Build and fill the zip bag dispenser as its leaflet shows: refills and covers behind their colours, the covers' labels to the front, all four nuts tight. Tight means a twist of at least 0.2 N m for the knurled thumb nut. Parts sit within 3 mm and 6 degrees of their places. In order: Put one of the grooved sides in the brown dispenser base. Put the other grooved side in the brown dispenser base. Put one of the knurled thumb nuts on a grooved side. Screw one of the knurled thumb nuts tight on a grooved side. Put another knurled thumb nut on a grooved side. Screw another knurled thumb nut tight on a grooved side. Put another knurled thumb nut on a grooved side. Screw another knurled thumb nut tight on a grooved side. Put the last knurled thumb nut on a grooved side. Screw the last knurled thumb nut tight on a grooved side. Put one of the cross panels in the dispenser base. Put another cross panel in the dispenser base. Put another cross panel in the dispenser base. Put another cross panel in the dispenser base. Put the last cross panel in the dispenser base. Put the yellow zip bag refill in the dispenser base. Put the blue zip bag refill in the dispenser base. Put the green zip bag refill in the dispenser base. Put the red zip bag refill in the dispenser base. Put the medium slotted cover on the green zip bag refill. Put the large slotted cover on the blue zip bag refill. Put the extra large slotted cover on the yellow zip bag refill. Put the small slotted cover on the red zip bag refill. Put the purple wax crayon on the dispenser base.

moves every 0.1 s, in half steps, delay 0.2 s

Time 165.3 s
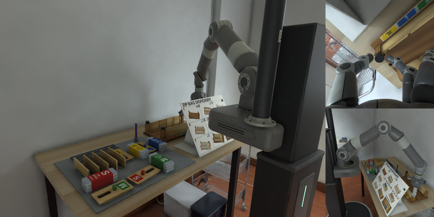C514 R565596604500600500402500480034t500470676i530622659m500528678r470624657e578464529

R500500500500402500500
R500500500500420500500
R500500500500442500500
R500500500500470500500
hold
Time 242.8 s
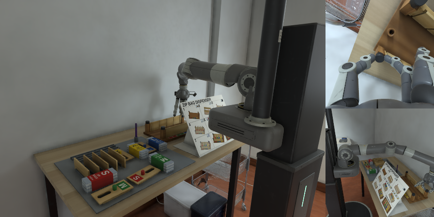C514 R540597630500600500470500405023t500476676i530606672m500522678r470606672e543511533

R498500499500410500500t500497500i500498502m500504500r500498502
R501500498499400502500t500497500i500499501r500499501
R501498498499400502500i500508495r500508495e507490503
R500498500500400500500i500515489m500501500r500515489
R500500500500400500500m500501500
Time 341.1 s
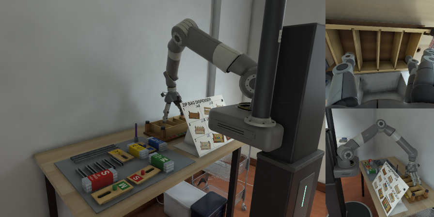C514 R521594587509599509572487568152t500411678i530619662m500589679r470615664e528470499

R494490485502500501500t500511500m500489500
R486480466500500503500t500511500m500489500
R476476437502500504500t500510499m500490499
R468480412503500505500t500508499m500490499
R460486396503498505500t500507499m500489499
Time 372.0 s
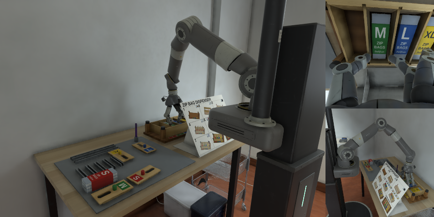C514 R522598574508600496573497569049t500463676i530615665m500535678r470620661e533466502

R496482492
R486468479500496500500i500505496m500501500
R467466445498486499500i500505496
R449474413498478499500i500505496r500501500
R438484392500474497500e484466421
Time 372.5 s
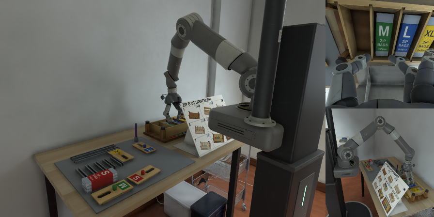C514 R519593568508600496569497572050t500462676i530622659m500536678r470624657e533461496

R436490387500472497500e484470421
R435492386498470499500i500501499e490474426
R434494388498468499500
R433496385498466499500
R433496385498466499500
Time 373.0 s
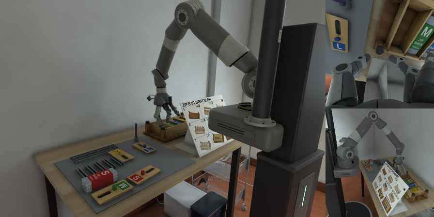C514 R502590538510599499547496588051t500462676i530624657m500536678r470625657e530453475

R435498386498466499500
R432498386498466499500
R433498385498464499500
R433500385498464499500
R435502386498464499500
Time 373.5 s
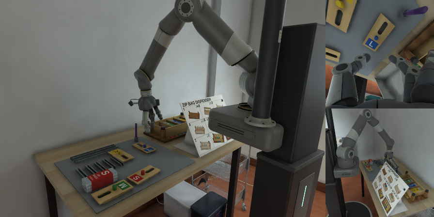C514 R483589506511599502515496599051t500462676i530625657m500536678r470625657e529450458

R435504386498464499500
R435502386500466500500
R436504387500466500500
R435506386500464500500
R434506388500466500500
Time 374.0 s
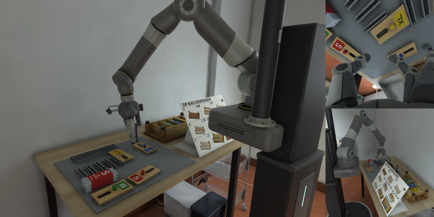C514 R465590474511599506481496598051t500462676i530625657m500536678r470625657e526454444

R435508386498468499500
R435508386498468499500
R435512386500468500500
R436514387499470502500e477550448
R440518393499474502500e476556453
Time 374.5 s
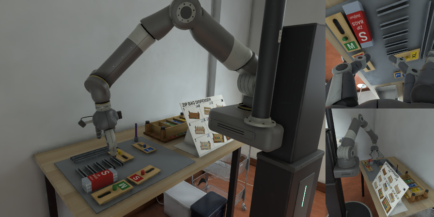C514 R447592443510599509451497587051t500462676i530625657m500536678r470625657e519464432

R446522405499476502500
R460524435499482502500
R478522464499490502500
R491514485
R496506492499498502500
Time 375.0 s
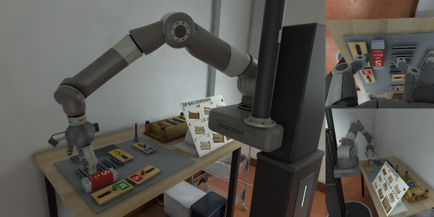C514 R435598421508599511435497576051t500462676i530625657m500536678r470625657e514478422

hold
R500500500
hold
hold
hold
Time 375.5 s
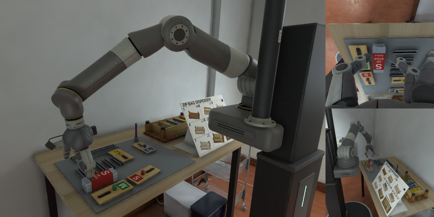C514 R434599420508599511435497576051t500462676i530625657m500536678r470625657e513479422

R500520503502498501500
R500538503502496501500
R501546498501496498500
R500538500
R502522501
R500506500499500502500
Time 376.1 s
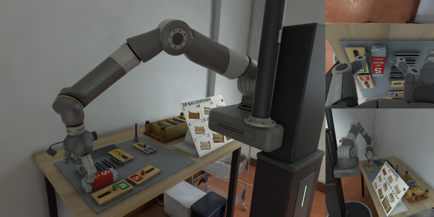C514 R434606420508599512433497574051t500462676i530625657m500536678r470625657e511485422

hold
hold
Rt500504500m500496500
Rt500505500m500495500
Rt500505500
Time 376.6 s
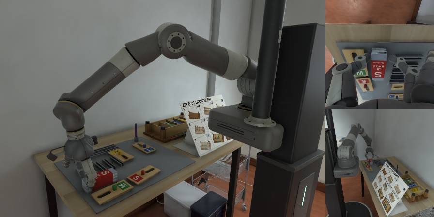C514 R434608420507599511433497574050t500462676i530625657m500535678r470625657e511485422

Rt500501500m500495500
Rt500507498i500497502m500488497r500498501
Rt500516495i500494505m500475492r500495504
Rt500524492i500493506m500466486r500493506
Ri500492506m500468487r500492506
R501496498t500523492i500492506m500468487r500492506
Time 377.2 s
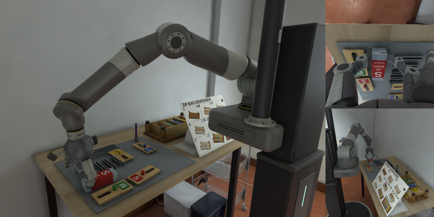C514 R434608420507599511433496574039t500467675i530620660m500529677r470621660e511485422

R502478501500498500500t500522493i500492506m500469488r500492506
R505456507500494500500i500492505r500492505
R516436531499486502500i500492505r500492505
R532424556497478503500i500492505r500492505
R545428582497474503500i500492505r500492505
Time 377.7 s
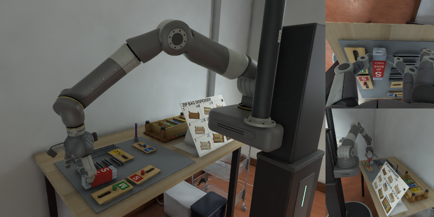C514 R435602421507599511430496571034t500470675i530608670m500527677r470608669e514477424

R553442594497470500500r500492504
R557456602497468500500
R559462606497468500500
R559468609496466499500r500497501
R559474609496466499500
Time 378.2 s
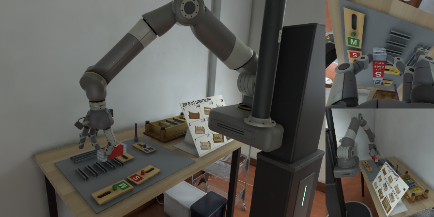C514 R448586445500600509413496550034t500470675i530599675m500527677r470597675e526453440

R559478609497464500500
R560480610497464500500
R560482610496464499500
R559486612494464498500
R559488612494464498500
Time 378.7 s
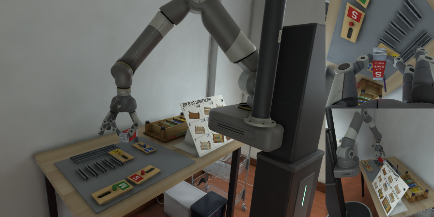C514 R464579475497600505402496517034t500470675i530599675m500527677r470595676e539442460

R559490612496464499500
R561492613496462499500e532494559
R559494612494462498500
R559496612494464498500
R559498612497466497500
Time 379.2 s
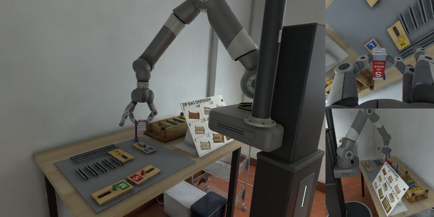C514 R481576506497600499402496481034t500470675i530599675m500527677r470595676e549439478

R560498610497466497500
R559500609497466497500
R559504612497468497500
R559506612497468497500
R555510603497472497500
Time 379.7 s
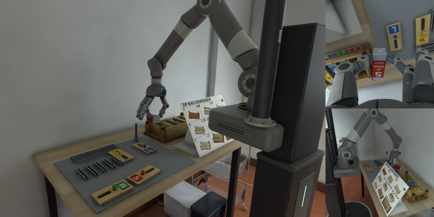C514 R497576536500600493413497451034t500470675i530599675m500527677r470595676e556443496

R550514591498476499500
R535516564500484497500
R520516536501490498500
R507510516
R504504508
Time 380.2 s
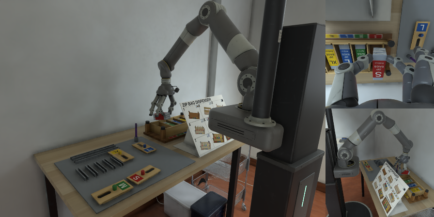C514 R510580560503600491426496433034t500470675i530599675m500527677r470595676e559450509

hold
hold
hold
R500500497
R498500499
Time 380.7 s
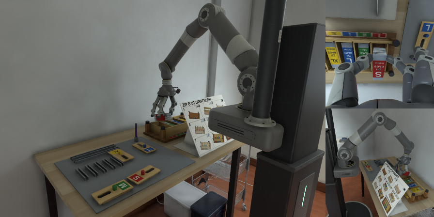C514 R510581562503600492427497432034t500470675i530599675m500527677r470595676e559451509

hold
hold
hold
R500504500498498499500
R500510500497496497500
R500522500
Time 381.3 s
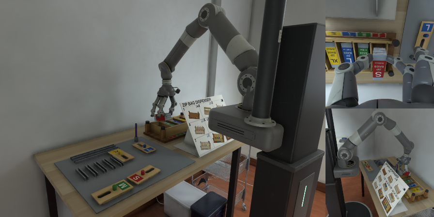C514 R510581562503600492427497432034t500470675i530599675m500527677r470595676e559451509

R502536501
R502552501
R500562500
R500554500e483526515
R500538500e485518509
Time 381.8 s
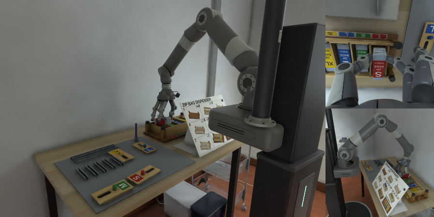C514 R510591562505599490428497431034t500470675i530599675m500527677r470595676e556457514

R502518501
R500506500
R499500502
hold
R499498502
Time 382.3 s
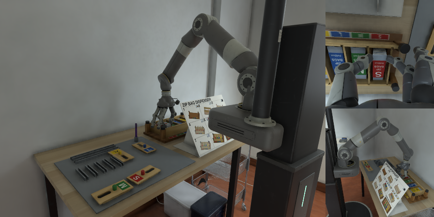C514 R510598562505599490428497431034t500470675i530599675m500527677r470595676e553460516

hold
hold
hold
Rt500516496m500476492
R500500500t500505499m500492498
Rt500499500m500501500
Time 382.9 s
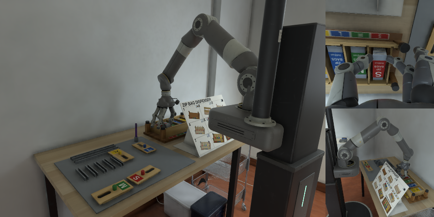C514 R510598562505599490428497431034t500470675i530599675m500527677r470595676e553460516

Rt500498500m500502500
Rt500497500m500502500
Rt500497499m500502499
hold
Rt500498499
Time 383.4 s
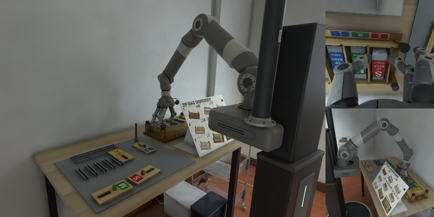C514 R510598562505599490428497431043t500465675i530599675m500532677r470595676e553460516

Rt500499500i500505497m500501500r500505497
Rt500499501i500514491m500502501r500516492
Rt500499501i500515490m500503501r500517491
Rt500499501i500516489r500519488
R500496500t500499501i500513490r500514489
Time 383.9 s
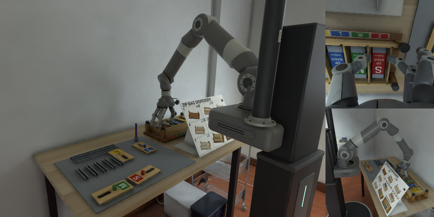C514 R510598562505599490428497431047t500463675i530610668m500534677r470609669e553460516

R500478497i500509493r500510492
R497460485i500505495r500506495
R484454449
R469458414500500503500i500502498r500501499
R460468391
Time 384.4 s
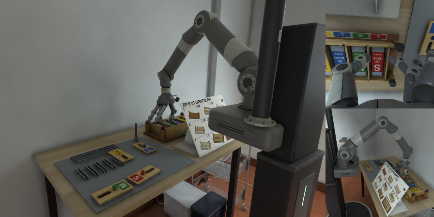C514 R509591557504599490428496431050t500462676i530623658m500535677r470624657e555455511

R461476382
R460482381500500503500
R458486379
R461490379
R460494378499500502500
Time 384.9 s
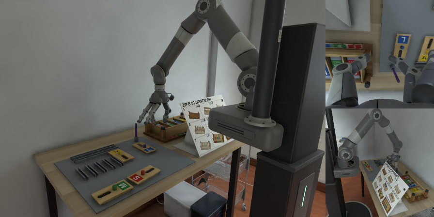C514 R497584525501600492428495431050t500462676i530625656m500535677r470624657e553444494

R460498378500500503500
R461498379500500503500
R458500377500498503500
R458502377500498503500e475496444
R458504379499500504500e475500444
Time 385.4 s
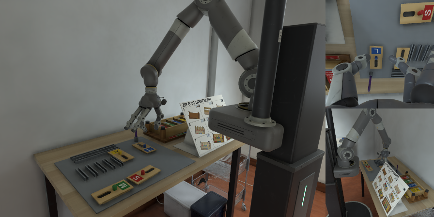C514 R486584491500600492428495431050t500462676i530625656m500535677r470624657e549440480

R461506379499500504500
R461510379
R460512378500500503500
R460516378
R460518381499500504500
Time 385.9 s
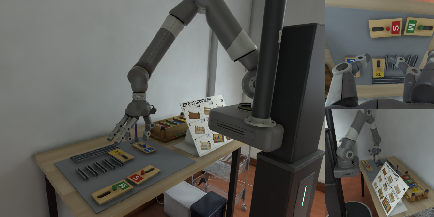C514 R475586458497600493428493431050t500462676i530625656m500535677r470624657e541441464

R461524382499498504500
R462530385502498504500
R464540394
R469548408499500504500
R481544441
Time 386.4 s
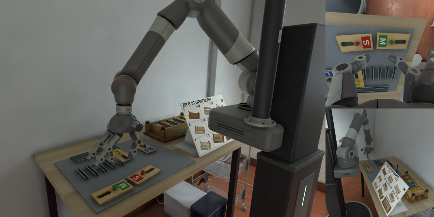C514 R465594426495600494429493430050t500462676i530625656m500535677r470624657e529450448

R493534474
R496520492
R498510499
hold
hold
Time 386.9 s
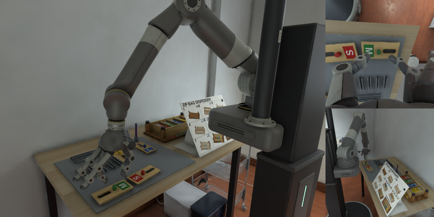C514 R462602417494600494429491430050t500462676i530625656m500535677r470624657e524456442

hold
hold
R500500503
hold
hold
hold
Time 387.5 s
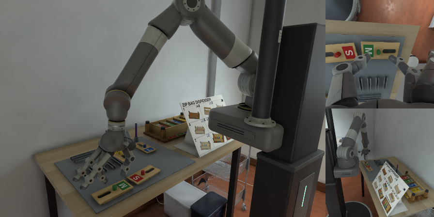C514 R462602417494600494429491430050t500462676i530625656m500535677r470624657e524456443

R500520500t500509500m500493501
R499540502t500512500m500489501
R499546502t500511500m500489500
R499538502t500507498i500498502m500491497r500498501
R500522500t500503500i500500501m500497500r500500499
